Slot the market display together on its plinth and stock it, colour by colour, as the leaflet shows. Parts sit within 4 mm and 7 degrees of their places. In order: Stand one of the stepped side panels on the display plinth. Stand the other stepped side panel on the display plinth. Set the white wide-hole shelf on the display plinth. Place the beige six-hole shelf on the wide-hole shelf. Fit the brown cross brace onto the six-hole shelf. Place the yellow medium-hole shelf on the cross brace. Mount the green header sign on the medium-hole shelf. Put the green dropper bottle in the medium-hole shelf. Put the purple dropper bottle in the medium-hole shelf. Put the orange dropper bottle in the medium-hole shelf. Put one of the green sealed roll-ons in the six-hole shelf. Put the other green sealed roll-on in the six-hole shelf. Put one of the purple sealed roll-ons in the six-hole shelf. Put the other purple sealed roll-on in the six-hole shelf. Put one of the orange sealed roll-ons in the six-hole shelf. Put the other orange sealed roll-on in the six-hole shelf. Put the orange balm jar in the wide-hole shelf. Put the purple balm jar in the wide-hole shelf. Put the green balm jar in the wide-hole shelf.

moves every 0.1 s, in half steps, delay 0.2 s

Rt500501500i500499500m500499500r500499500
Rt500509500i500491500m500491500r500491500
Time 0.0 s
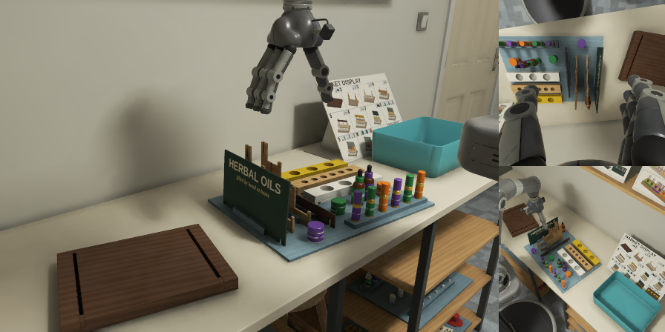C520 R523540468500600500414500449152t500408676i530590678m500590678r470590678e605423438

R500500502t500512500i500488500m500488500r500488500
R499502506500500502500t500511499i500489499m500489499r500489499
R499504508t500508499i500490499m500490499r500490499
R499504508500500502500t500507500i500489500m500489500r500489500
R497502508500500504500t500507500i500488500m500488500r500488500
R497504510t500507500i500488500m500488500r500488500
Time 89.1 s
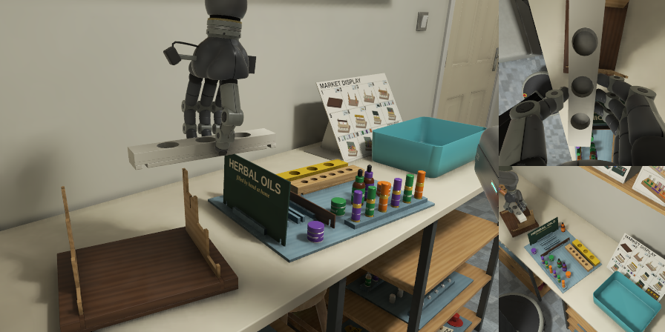C520 R482551424489599490453504588042t500467675i530532678m500532678r470532678e566428398

R433540437e447532496
R446566448500502500500e442538500
R459582458500502502500
R471594471
R480600480500502502500
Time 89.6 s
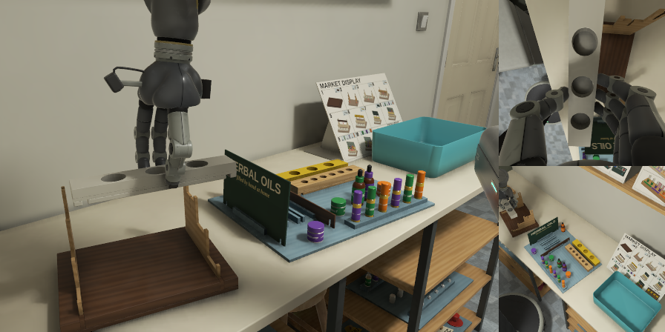C520 R464562407490599490455504589042t500467675i530532678m500532678r470532678e552436395

R487602489
R493598495500502502500
R498582498
R500562502
R502538502
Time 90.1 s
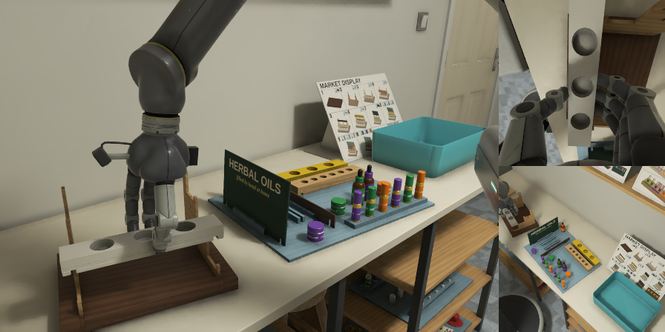C520 R459589402490599490456504590042t500467675i530532678m500532678r470532678e537449396

R502518502
R502504502
hold
hold
hold
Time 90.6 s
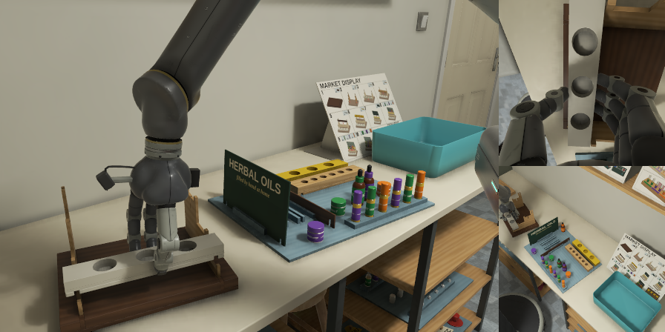C520 R459596402489599491456504590042t500467675i530532678m500532678r470532678e533455397

R502500500
R502504500502502502500
R502506500504502502500
R502508500
R500510502
R500510502
R500508500
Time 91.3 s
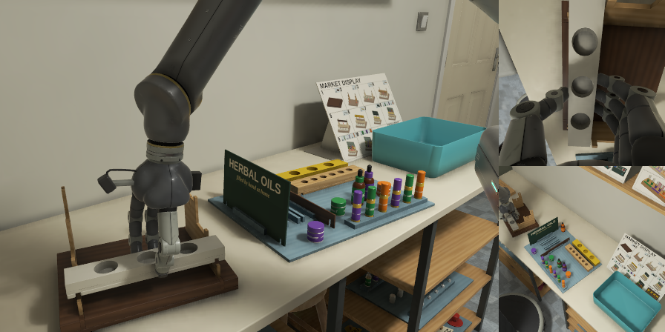C520 R460598402488599493457502590042t500467675i530532678m500532678r470532678e532455396

R500508498
R500508500
R500510500
R502508500t500527491m500484495r500484495
R502508500
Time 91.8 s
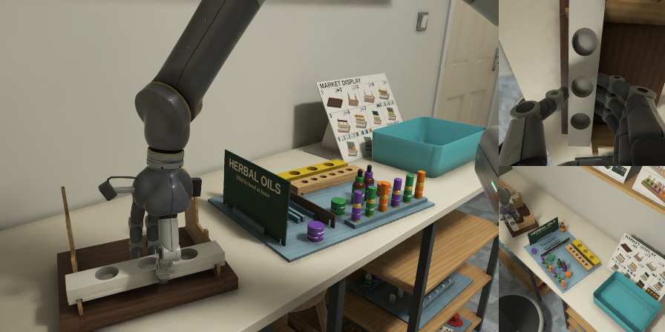C520 R459601403488599493457502590042t500467675i530532678m500532678r470532678e531457396

R500506500
R498506500
R500504500
hold
hold
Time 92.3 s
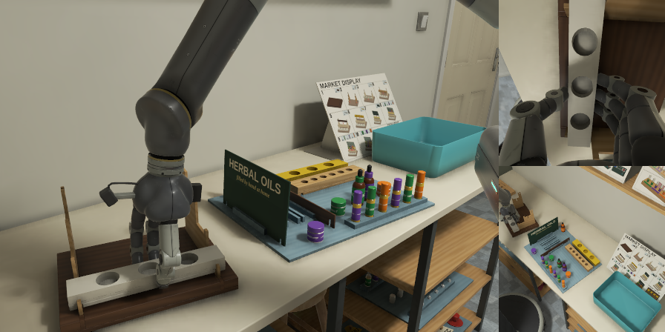C520 R459603403488599493457502590042t500467675i530532678m500532678r470532677e530459397

hold
R500500500t500514496i500491498m500492498r500492498
Rt500499500i500499500m500499500r500499500
R500498500t500498500i500501500m500501500r500501500
Rt500498500i500503500m500503500r500503500
R500498500t500497500i500504500m500504500r500504500
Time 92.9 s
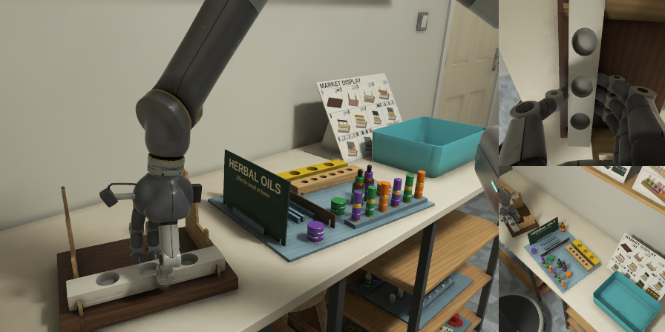C520 R459603403488599492457502590044t500465675i530532678m500532678r470532677e530459397

R500494500t500495500i500507500m500506500r500506500
R500484500t500495500i500505500
R502474500
R502458500
R502442504
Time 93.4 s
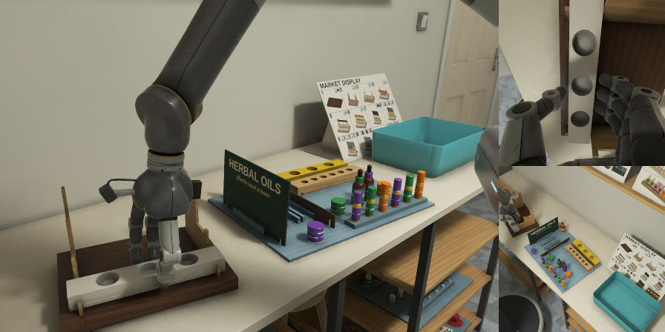C520 R459601403488599493457502590055t500460675i530539678m500538678r470538678e530457396

R507424513502498500500
R519414522504498498500
R530416537504498498500
R540424554502498498500
R552440567502498498500
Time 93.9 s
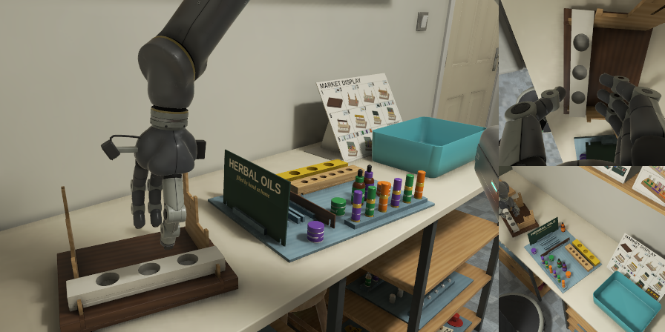C520 R462582406488599494456500590057t500459675i530539678m500539678r470539678e539446394

R556452574504496498500
R559464576
R559472578502498498500
R563480580502498498500
R563484582504498498500
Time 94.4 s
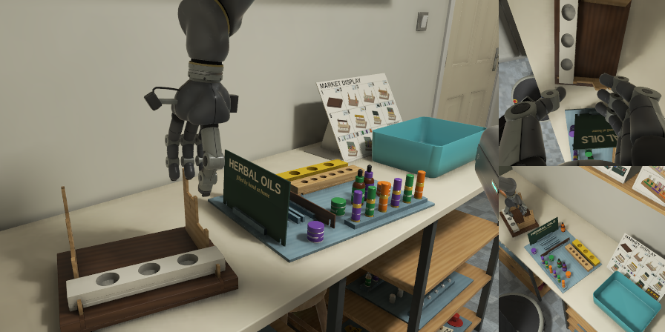C520 R477568425489599497454498589057t500459675i530539678m500539678r470539678e553435399

R563490582
R561492582502498498500
R563496582502498498500
R565500581504498498500e528498533
R565500581
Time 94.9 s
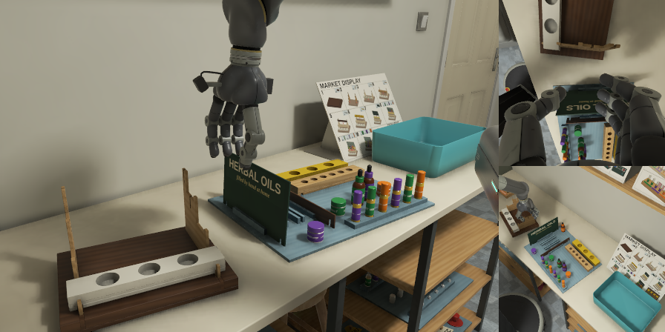C520 R493564446490599498452496588057t500459675i530539678m500539678r470539678e563431406

R563500582
R561502582502498498500
R563502582504498498500
R565502581
R565502581504500500500
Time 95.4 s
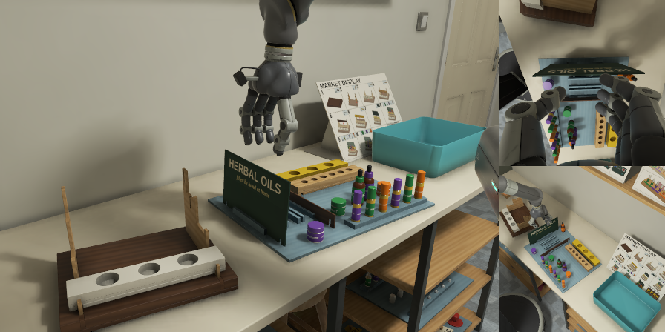C520 R510564469491600500451495587057t500459675i530539678m500539678r470539678e570432415

R563504582504498500500
R561506580
R561510582504498498500
R563516582
R563520580504498500500
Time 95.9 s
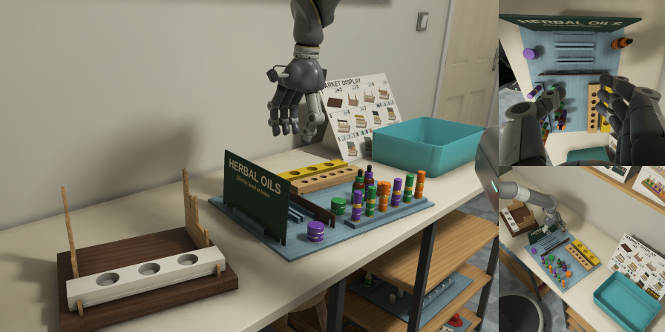C520 R530566494492600503449493586057t500459675i530539678m500539678r470539678e576434425

R563526578504498500500
R561534576504498498500
R556542572504498498500
R552554567504498500500
R549566561506498499500
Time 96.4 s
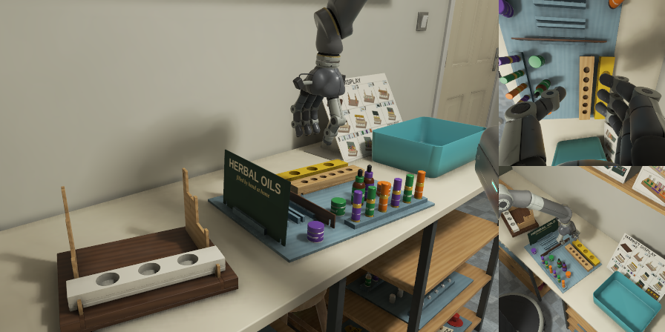C520 R547573516493600505447492585057t500459675i530539678m500539678r470539678e580442438

R537578548
R526582533504498500500
R514574519504498500500
R507558507
R500534500504500500500
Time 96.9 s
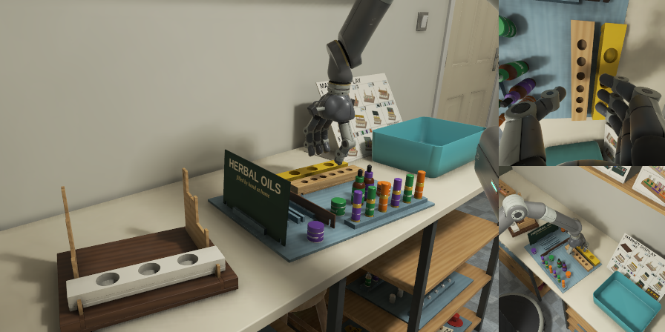C520 R557593529494600507445491583057t500459675i530539678m500539678r470539678e582457453

R498516498
R500506498
hold
R500500500
hold
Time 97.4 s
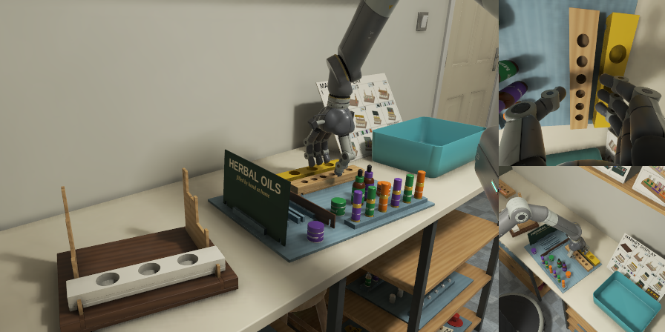C520 R558600530494599509445489583057t500459675i530539678m500539678r470539678e581462456

hold
R500500500
Rt500501500i500499499m500499500
Rt500507499i500496499m500496500r500497500
Rt500502500i500498500m500499500r500499500
Rt500509499i500495500m500496500r500496500
Rt500501500i500500501m500499500r500499500
Rt500499500
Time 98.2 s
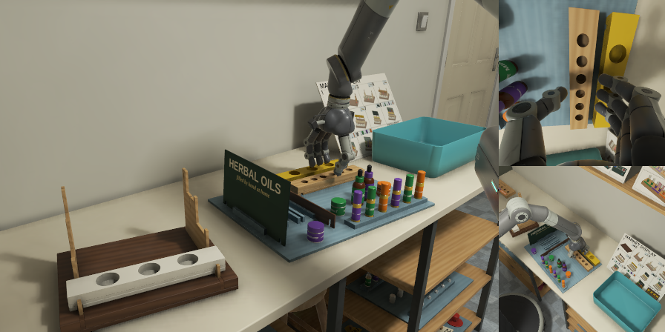C520 R557600530494599509445489583052t500462675i530537677m500537678r470538678e581462456

R500506500t500497501
R500520500t500497501m500501500
R498530500
R498534500500498500500
R500528500
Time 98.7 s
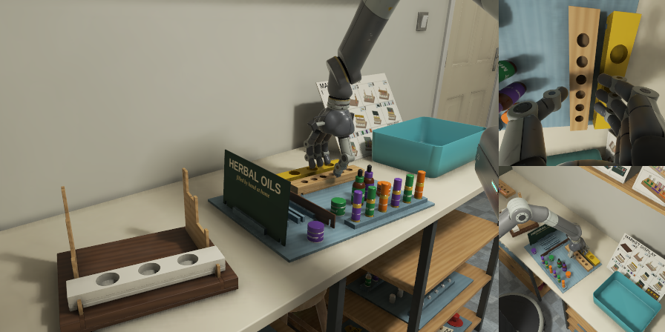C520 R557602530494599509445489583051t500462676i530536678m500536678r470537678e581464457

R502518500
R500508500r500500501
hold
R498502500
hold
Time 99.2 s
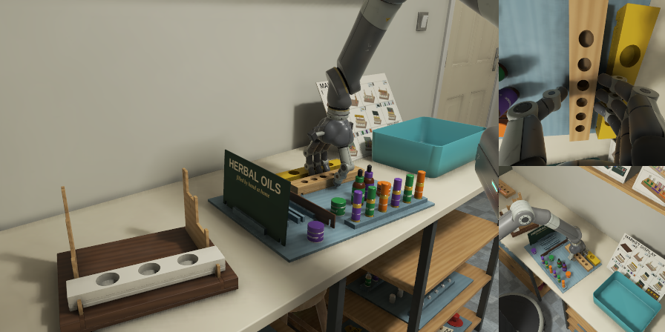C520 R558608530494599509445489582052t500461676i530536678m500536678r470536678e581467459

Rr500501500
Ri500500499
Rt500505500i500494500m500496500r500495500
Ri500495500
Rt500505500m500496500r500495500
Rt500500499i500501500m500496500r500500499
Rt500505499i500497499m500498500r500497499
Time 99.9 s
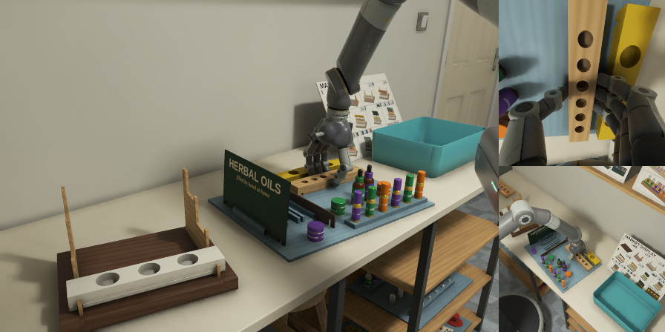C520 R557608530494599509445489582046t500464676i530533678m500534678r470533678e581468459

Rt500516496i500491498m500493499r500491498
Rt500527492i500485497m500488497r500486497
Rt500529490i500484496m500486496r500484496
R500492500t500529490i500484496m500485496r500483496
R500478500i500483496
R500454498
R497430494500502500500
R491414489
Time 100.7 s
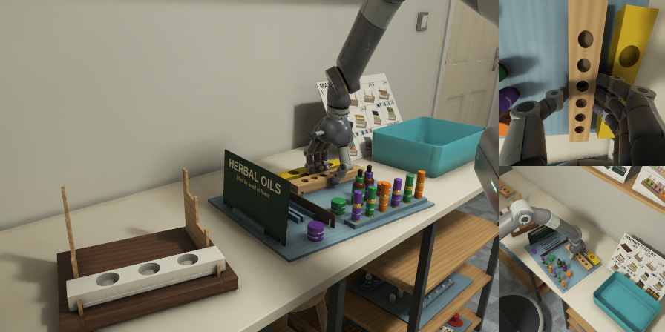C520 R557608530494599509445489583042t500466676i530532678m500532678r470532678e581466458

R484406480500502500500
R476406466
R469412455498502500500
R460424446498504498500
R453436437
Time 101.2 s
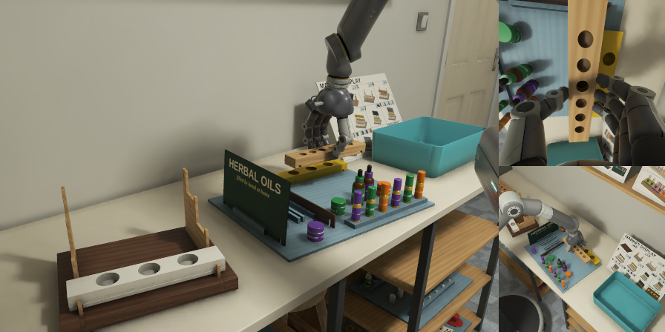C520 R554584525494599510446488583042t500466676i530532678m500532678r470531678e581451447

R446448427
R445460421500502500500
R443472420
R441480418498502500500
R439484418
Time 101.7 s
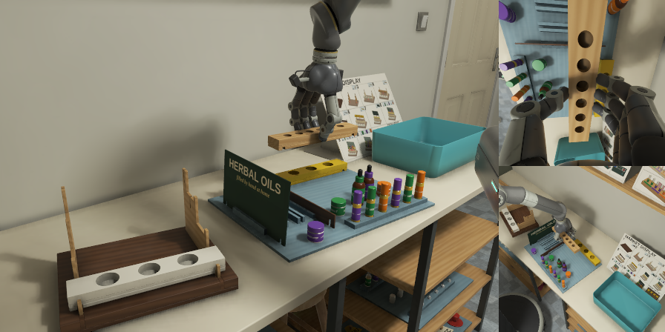C520 R541568507494599510448489584042t500466676i530532678m500532678r470531678e577437430

R439486418498502500500
R441486416
R441486418500502498500e489486459
R441488418
R441488418498502500500
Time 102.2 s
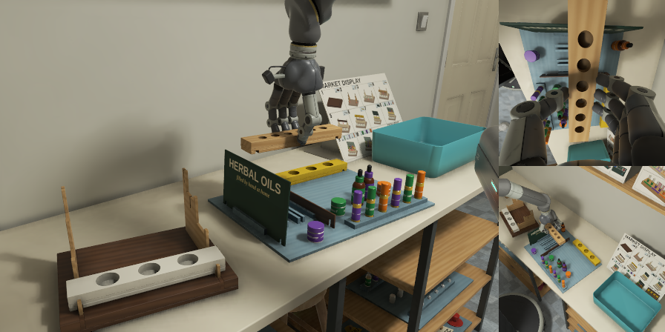C520 R525563484494599509449489585042t500466676i530532678m500532678r470531678e573431416

R441488416
R441486416
R441488418
R441488418500502500500
R439486418
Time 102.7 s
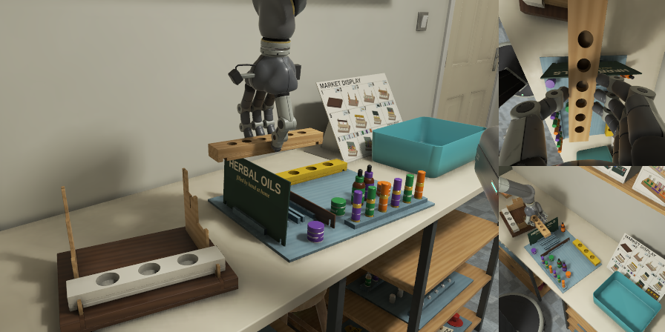C520 R510560463495599509451489586042t500466676i530532678m500532678r470531678e570428405

R441486416498502500500
R441486416
R441488418
R441488418500502500500
R439488418
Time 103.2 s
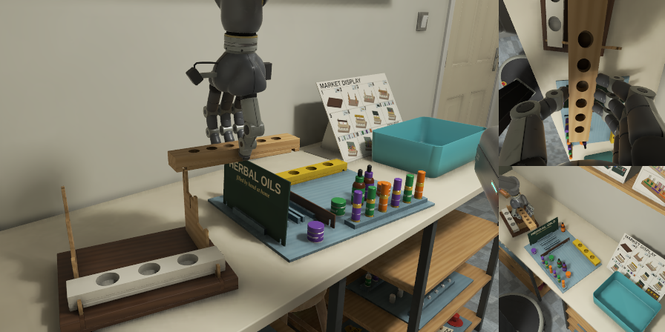C520 R493557440495599509452490587042t500466676i530532678m500532678r470531678e565428396

R437494420
R433502423500502502500
R430514431
R427530442500502500500
R427548462498502500500
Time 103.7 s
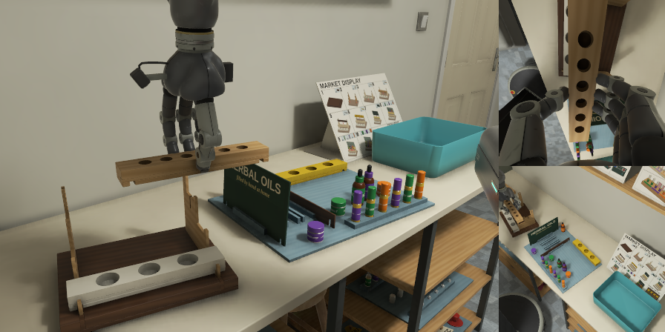C520 R474555415495599510454489588042t500466676i530532678m500532678r470531678e557431388

R432566487498502502500
R443578512500502502500
R455580527500502502500
R467572534500502502500
R480556534
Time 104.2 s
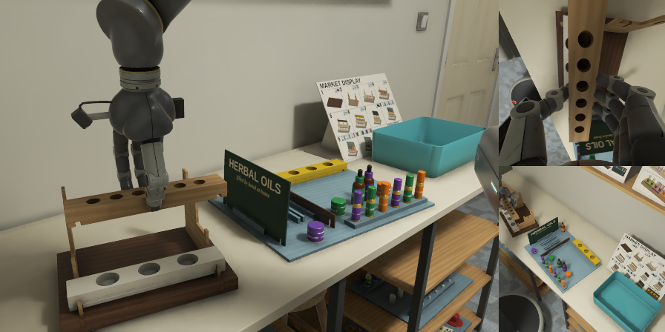C520 R455570407496599509456490589042t500466676i530532678m500532678r470531678e539446386

R489536527
R496520515
R498508504
hold
R502498500
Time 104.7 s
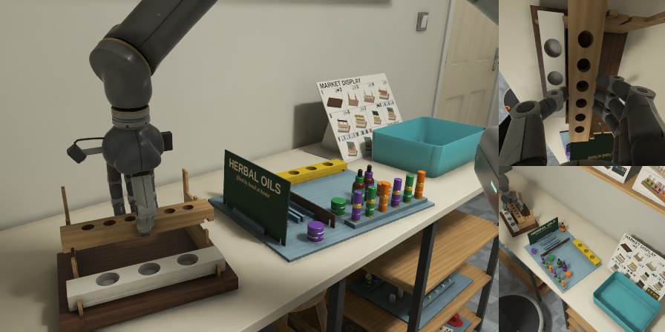C520 R450584414496599509456490589042t500466676i530532678m500532678r470531678e530456390

hold
hold
R500498500500502500500
hold
hold
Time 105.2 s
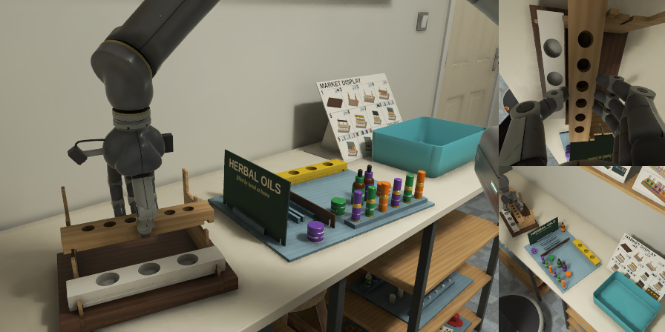C520 R450585414495599510456489589042t500466676i530532678m500532678r470531678e530456390

R500500500
R498504500498500498500
R496506500
R498508500
R500510500
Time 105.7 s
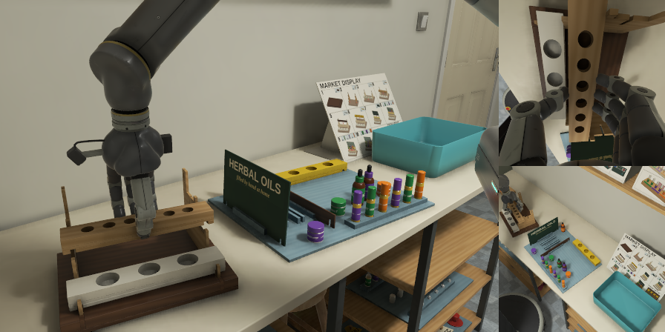C520 R449585414496600509457491590042t500466676i530532678m500532678r470531678e530457391

R502508502
R500508502
R500508500
R500510500
R500510500
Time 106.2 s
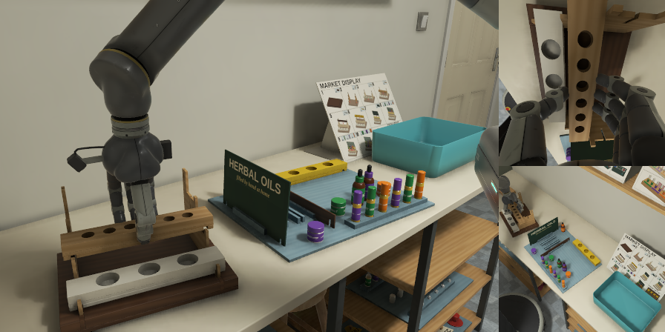C520 R449588414497600509457491590042t500466676i530532678m500532678r470531678e528459391

R500508500
R500506500
R500506500
R498506500
R498504500
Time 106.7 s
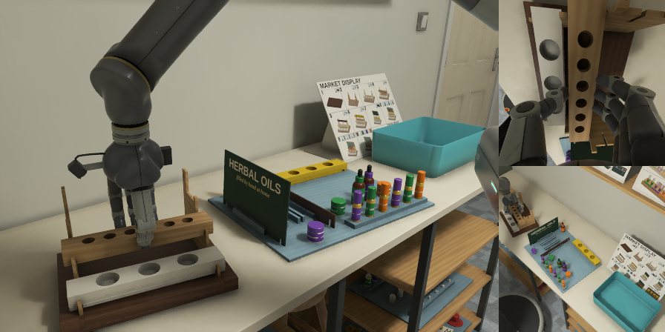C520 R449591414496600509457491590042t500466676i530532678m500532678r470531678e527460391

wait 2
Rt500522493i500488497m500489497r500488497
Rt500508498i500496499m500496499r500496499
Rt500499500i500501500m500501500r500501500
R500498500t500498500i500502500m500502500r500502500
Rt500497500i500503500m500503500r500503500
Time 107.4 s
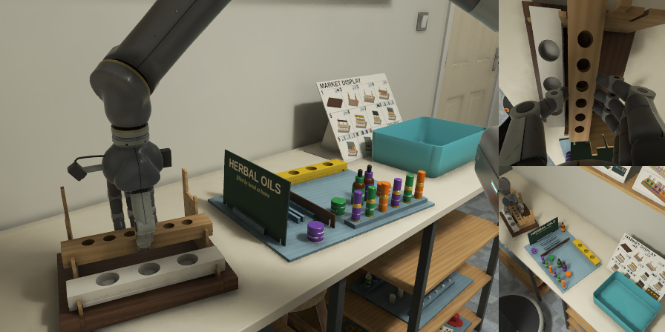C520 R449592414496600509457491590043t500466676i530532678m500532678r470532678e527461391

R500494500t500497500i500504500m500504500r500504500
R500484500t500494500i500506500m500506500r500506500
R502472500498502500500t500495500
R504454502498506500500t500497500m500503500
R507438507500512500500
R520428520500522498500
